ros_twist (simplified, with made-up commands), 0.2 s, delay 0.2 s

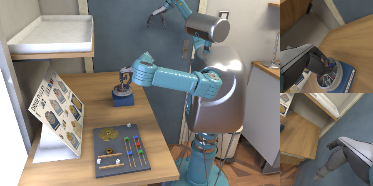R 418 -366 383, 0 0 -100, 100 0 0, 96, tips 15 -12 123, 21 106 124, 4 106 125. L 538 27 114, 16 -2 -99, -98 12 -16, 8, tips 15 -31 124, 16 -63 125, 7 -45 62. Base. Camera 215 1153 694, 17 -86 -48, -98 -21 2

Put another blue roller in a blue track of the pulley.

right_twist: {linear: {x: 0.000, y: 0.000, z: 0.000}, angular: {x: 0.00, y: 0.00, z: 0.00}}
right_gripper: {position: 0.096}
right_thumb: {thumb_x: 0.000, thumb_y: 0.000, thumb_z: 0.000}
right_index: {index_x: 0.000, index_y: 0.000, index_z: 0.000}
right_middle: {middle_x: 0.000, middle_y: 0.000, middle_z: 0.000}
left_twist: {linear: {x: -0.076, y: 0.229, z: 0.065}, angular: {x: 0.07, y: 0.05, z: -0.24}}
left_gripper: {position: 0.011}
left_thumb: {thumb_x: 0.000, thumb_y: 0.000, thumb_z: 0.000}
left_index: {index_x: 0.000, index_y: 0.000, index_z: 0.000}
left_middle: {middle_x: -0.005, middle_y: 0.002, middle_z: 0.012}
cmd_vel: {linear: {x: 0.000, y: 0.000}, angular: {z: 0.00}}
